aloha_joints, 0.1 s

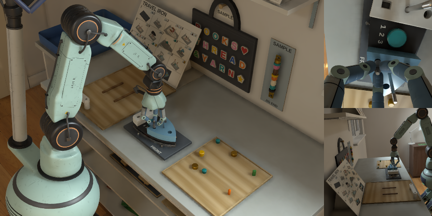R joints 10 3 127 3 40 8, 332 -63 104, 0 0 -100, 94 -35 0, 8, tips 0 -12 146, 10 6 146, -10 6 146. Torso joints 245. Base. Camera -560 -1107 1261, 52 58 -62, 75 -66 0
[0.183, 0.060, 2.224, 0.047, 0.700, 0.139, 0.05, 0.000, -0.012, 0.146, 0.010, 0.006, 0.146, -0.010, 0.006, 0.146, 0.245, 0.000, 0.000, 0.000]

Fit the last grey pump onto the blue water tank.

[0.183, 0.067, 2.229, 0.048, 0.687, 0.138, 0.00, 0.000, -0.008, 0.144, 0.004, 0.002, 0.142, -0.004, 0.002, 0.142, 0.245, 0.000, 0.000, 0.000]
